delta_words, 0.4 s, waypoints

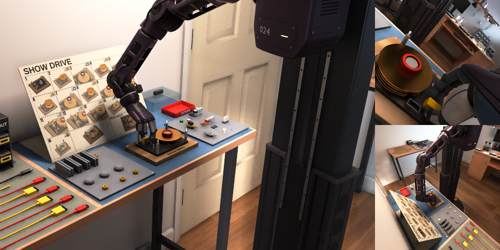R -93 707 1445, 8 100 -6, 75 -10 -65, 18, tips 13 25 104, 20 55 105, 5 55 106, -8 34 54, -18 33 50. Base. Camera 754, 2 41 91, 100 -6 0

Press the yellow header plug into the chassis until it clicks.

R up 27 cw 1 close 1t500499500i500500500m500500500r500500500l500500500 B500500500
